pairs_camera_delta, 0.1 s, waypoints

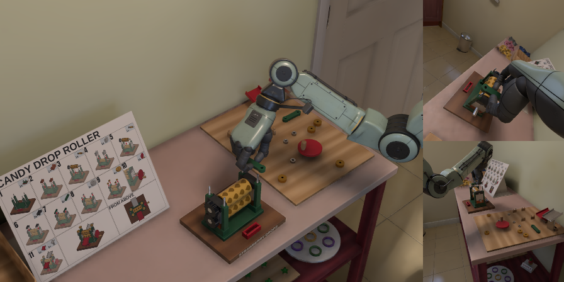R 108 66 1714, 0 77 64, -71 45 -54, 4, tips 22 39 128, 25 71 130, 8 53 76, -13 51 68. Base. Camera 1358, 0 -75 -66

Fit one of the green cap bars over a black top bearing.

position x=-39 y=+20 z=-23 rotation rx=+1.0 ry=-1.6 rz=-1.4 grip=-4 thumb thumb_x=+1 thumb_y=+5 thumb_z=-2 index index_x=+1 index_y=-5 index_z=-3 middle middle_x=+0 middle_y=+0 middle_z=+0 ring ring_x=+0 ring_y=+0 ring_z=+0 | base forward=+1 left=+0 turn_left=+0.0
